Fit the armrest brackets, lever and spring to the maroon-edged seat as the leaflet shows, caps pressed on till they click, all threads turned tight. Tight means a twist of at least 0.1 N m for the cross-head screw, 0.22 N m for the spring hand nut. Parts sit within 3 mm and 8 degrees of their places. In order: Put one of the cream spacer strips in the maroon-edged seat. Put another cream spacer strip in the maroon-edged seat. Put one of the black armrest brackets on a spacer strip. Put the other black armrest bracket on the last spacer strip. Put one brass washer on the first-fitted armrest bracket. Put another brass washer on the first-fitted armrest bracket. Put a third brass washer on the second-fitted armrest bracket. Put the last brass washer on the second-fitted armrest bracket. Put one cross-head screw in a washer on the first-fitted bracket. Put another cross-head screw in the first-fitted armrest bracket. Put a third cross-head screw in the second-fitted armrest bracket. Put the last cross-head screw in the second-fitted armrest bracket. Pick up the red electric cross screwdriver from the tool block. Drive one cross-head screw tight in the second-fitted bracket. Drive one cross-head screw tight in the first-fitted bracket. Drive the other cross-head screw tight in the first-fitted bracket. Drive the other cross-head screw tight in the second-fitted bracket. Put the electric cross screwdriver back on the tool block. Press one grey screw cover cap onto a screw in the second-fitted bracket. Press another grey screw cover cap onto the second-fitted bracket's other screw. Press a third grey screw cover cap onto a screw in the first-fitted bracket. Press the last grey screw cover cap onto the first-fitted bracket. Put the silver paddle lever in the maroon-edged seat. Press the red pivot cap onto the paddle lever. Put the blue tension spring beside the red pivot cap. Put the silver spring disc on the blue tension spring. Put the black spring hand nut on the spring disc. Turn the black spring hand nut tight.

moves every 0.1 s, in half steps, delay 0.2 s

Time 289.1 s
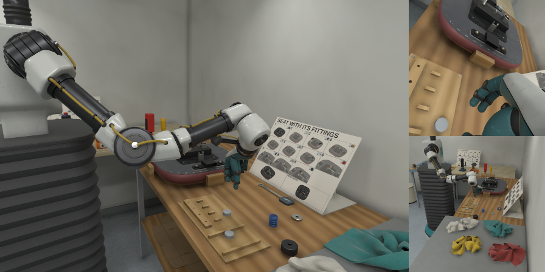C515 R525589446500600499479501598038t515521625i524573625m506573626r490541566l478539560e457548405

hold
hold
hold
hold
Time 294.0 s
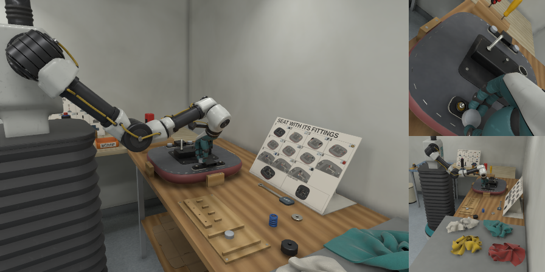C515 R498591511500600500455500590020t516531623i524567625m506565624r490542556l478542551e443550454

hold
hold
hold
R489508494
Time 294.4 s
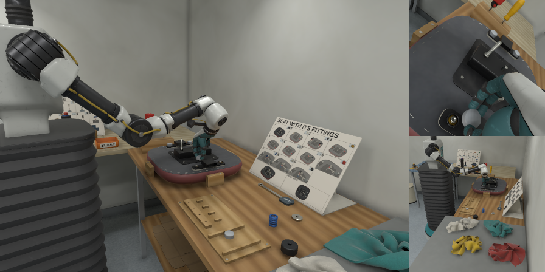C515 R497591514500600500454500589020t516531623i524567625m506565624r490542556l478542551e443549456

R483520488
R479528486
R484528490
R491520497
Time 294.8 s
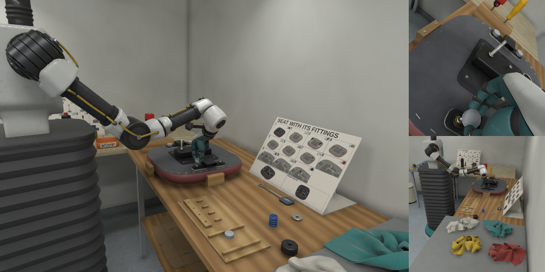C515 R495595512500600500454500589020t516531623i524567625m506565624r490542556l478542551e440552455

R496510501
R499504504
R499502504
R497502501
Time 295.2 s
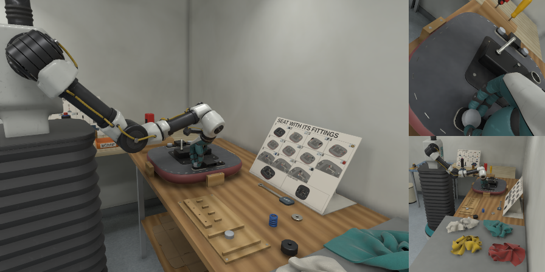C515 R494599512500600500454500589020t516531623i524567625m506565624r490542556l478542551e440553454

R496502501
hold
hold
R497498501
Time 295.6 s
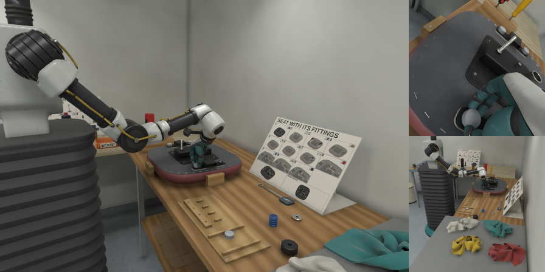C515 R494599512500600500454500589020t516531624i524567625m506565624r490542556l478542551e440553454

hold
hold
Rt501510498i499495499m500496499
Rt500501500i500499500m500499500
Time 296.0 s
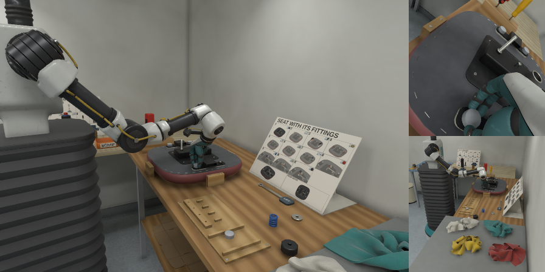C515 R494599512500600500454500589020t516531624i524567625m506565624r490542556l478542551e440553454

Rt500498500i500502500m500502500
Rt500498500i500503500m500503500
hold
Ri500501500m500501500
R498492499i500498500
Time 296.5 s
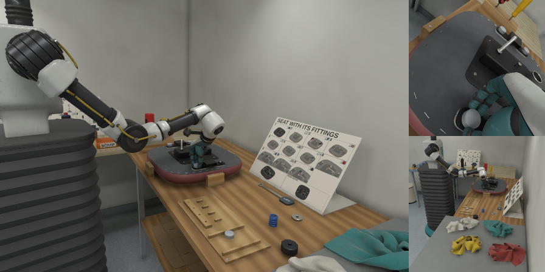C515 R494599512500600500454500589026t516527624i524569625m506568625r490542556l478542551e440553454

R497484501i500498500
R497478501t500499500i500499500r500500501l500500501
R498476506t500498500r500499502l500499502
R498482506
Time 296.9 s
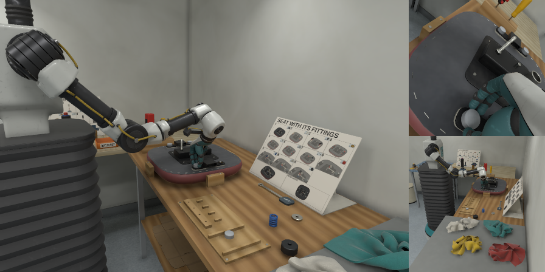C515 R494598512500600500454500589026t515527624i524568625m506568625r490542556l478542551e440553454

Rt500498500i500501500m500501500r500499504l501499503
Rr500499504l500500503
R498496499i500501500l500500503
Rt500499500r500500502
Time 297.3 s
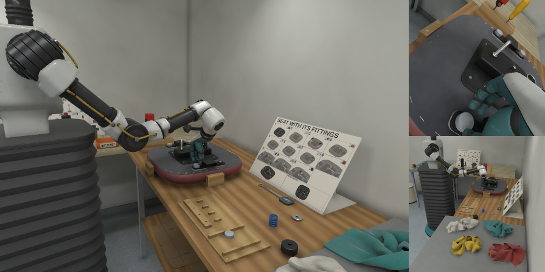C515 R494596513500600500454500589029t515525624i524569625m506569625r490541560l478541554e440553455

Rr500500502l500500502
Rr500500502
Rt500504500i500496500m500496500r500500503l501498503
hold
Rt500504500i500496500m500496500
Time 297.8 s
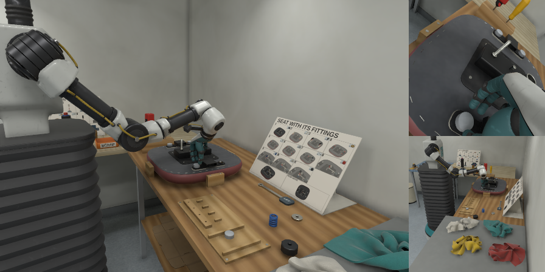C515 R494595513500600500454500589029t515525624i524568625m506568625r490540565l478540558e440552455

Rt500503500i500496500m500496500
Rt500503500i500496500m500496500
Rt500503500i500496500m500496500
Rt500503500i500496500m500496500
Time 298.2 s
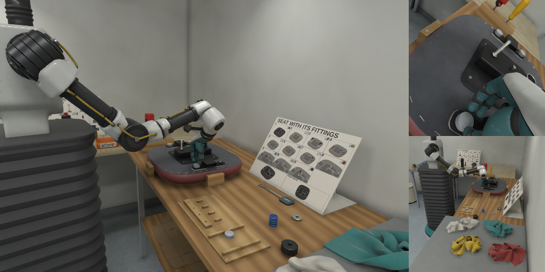C515 R494595513500600500454500589018t515530624i524563625m506563625r490540566l479539560e440552455

Rt500503500i500495500m500496500
Rt500503500i500495500m500496500
Rt499498500i500495500m500496500
Ri500495500m500496500
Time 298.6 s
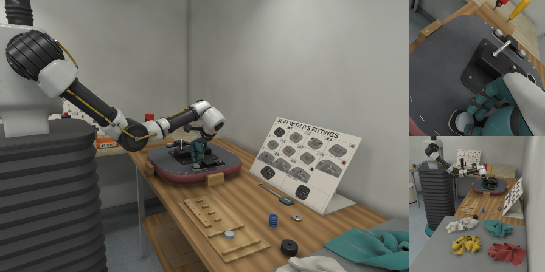C515 R494595513500600500454500589009t516533624i524557625m506558625r490540566l479539560e440552455

Ri500495500m500496500
Rt500499500i500496500m500496500
Rt501505499i499498499m500499499
Rt502516496i498494497m500495497r500500498l500501498
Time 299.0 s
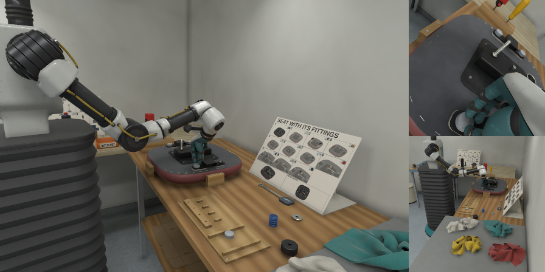C515 R494595513500600500454500589007t515531624i524552626m506553625r490540566l479539560e440552455

Rt500505500i500499500m500498500r500500501l501500500
Rt499501501i501501501r500500501
Rt499500502m500501502r500500501l500500501
Rt500503501
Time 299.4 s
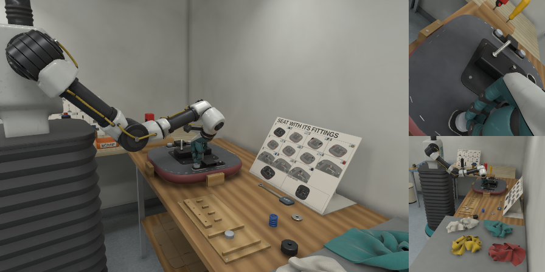C515 R494595513500600500454500589000t515538624i524550625m506550624r490540566l479539560e440552455

Rt500504500
R497500501t501506498i499498499m500497499
R497504501t502518492i497492496m499491495r500500498l501500498
R497508501t504529486i496486494m499486492r500500497l501500497
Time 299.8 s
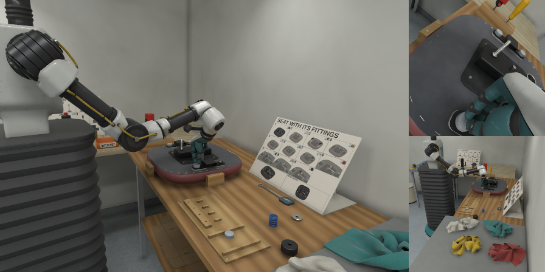C515 R494596513500600500454500589000t515540624i524550625m506550625r490540566l478539560e440552455

R497512501t503521490i497489495m499490494r500500497
R496516499t503519491r500500497l501500497
R496520499t505529484i495485492m500487492r500500497
R499520497m502489493r500500497l500500498
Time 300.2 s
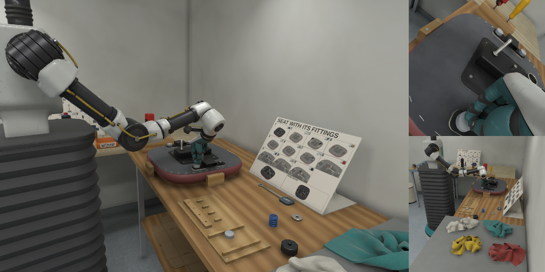C515 R494597513500600501454499589000t514545622i523548624m503546623r490540563l479539557e440552455

Ri496486493r500500497l500500498
R496520494i495488494m499488492r500501497l500500498
Rl500501498
Ri495487494r500501498l500501498
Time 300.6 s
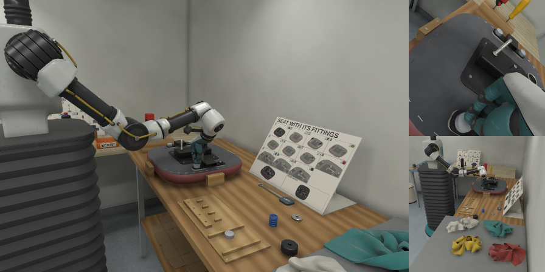C515 R495597513500600501454499589000t515546622i524547624m505547624r490540559l479539554e440552455

R496518494t504526485i495488494
R494504494t502515492i497496497m499497496r500500501l500500501
R497488490498502499500t500491501i500512501m500513501r500498503l500500503
R503478474498512499500t500474503i502523502m501524502r500500505l501498505
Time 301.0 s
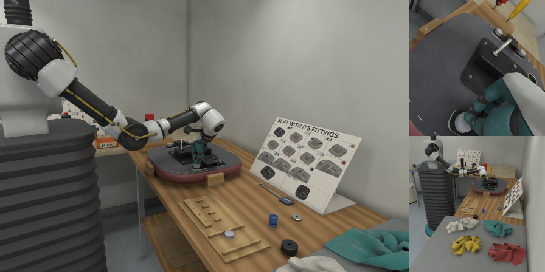C515 R494597513500600501454499589000t515547622i523549625m506547623r490541557l478540552e440552455

R511470453499522497500t500473504i500520501m501519502r500500505l501499506
R514482431500532500500t500482502i499514500m500514501
R518498421500538500500t500494500m500506500r500500502l500500502
R522508416500540500500r500500502l500500501
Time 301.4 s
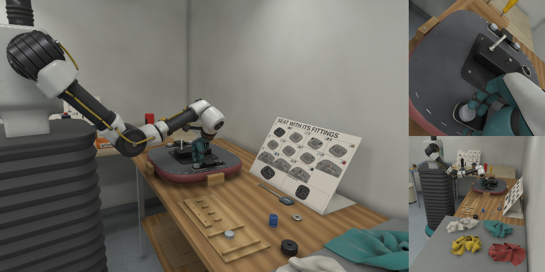C515 R497593504501600500467500594034t515522625i524571626m506570625r490540564l479539559e438558448

R521510418500540500500i500501500
R522510416500540500500r500500502
R521510418500540500500
R521510418498540499500
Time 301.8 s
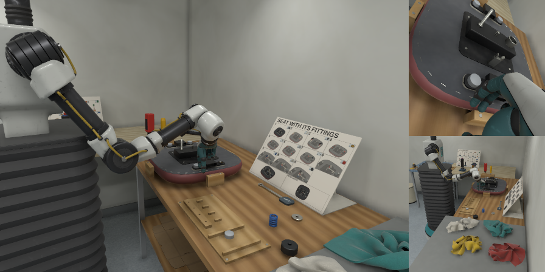C515 R501596487500600500495500600038t515521625i523573625m506573625r490540566l479539560e436565431

R521510418498540499500
R522510416500540500500
R522510416500540500500
R521510418498540499500
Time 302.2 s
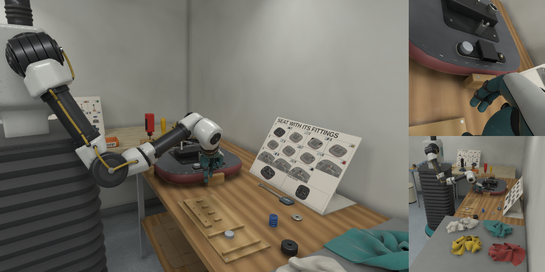C515 R506598470500600500524500597038t515521625i523573625m506573625r490540566l479539560e433567412

R521508418498540499500
R521508418501540498500
R521510418501540498500
R521510418498540499500
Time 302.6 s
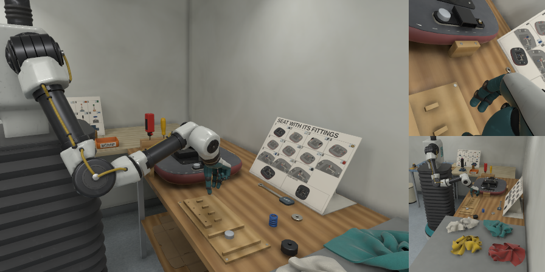C515 R511600453500600499550501587038t515521625i523573625m506573625r490540566l479539560e431565395

R523510419498540499500
R523510419500540500500
R522510416500540500500
R521508418498540499500
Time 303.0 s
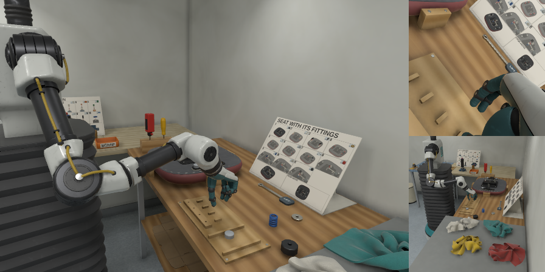C515 R516603436500600499572501569038t515521625i523573625m506573625r490540566l479539560e429560380

R521510418498540499500
R523510419501540498500
R521508425501538498500
R517506442498530499500
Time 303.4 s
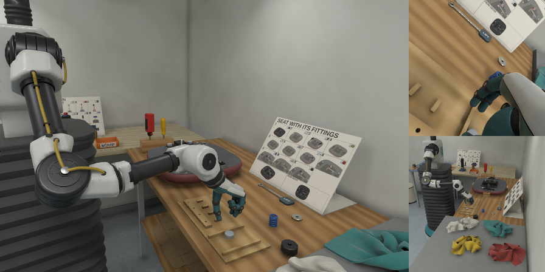C515 R520606419500600499589500546038t515521625i523573625m506573625r490540566l479539560e428553370

R509504463498520499500
R504500482
hold
hold
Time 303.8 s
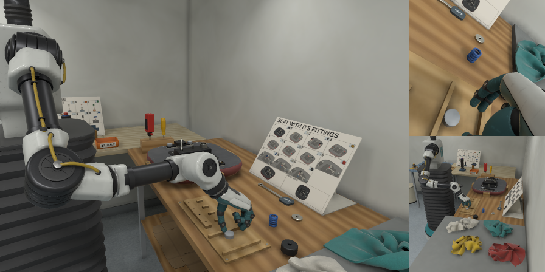C515 R523607410500600499595500532038t515521625i523573625m506573625r490540566l479539560e428550366

hold
hold
hold
R501498504
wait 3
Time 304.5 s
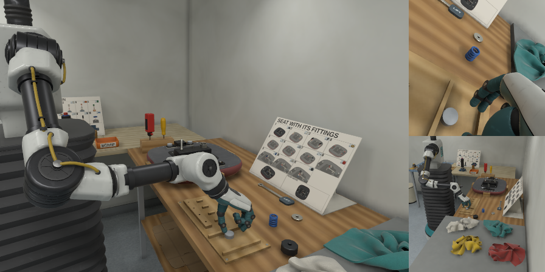C515 R523607410500600499595500532038t515521625i523573625m506573625r490540566l479539560e428551366

R493502512
R490510522502500501500
R490522528
R491532526502502501500
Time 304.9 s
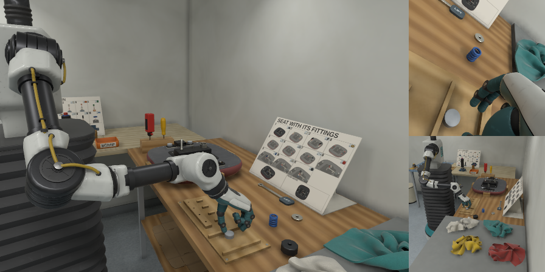C515 R522608412500600499595500532038t515521625i523573625m506573625r490540566l479539560e427553368

R493534519
R495528507
R499516502
hold
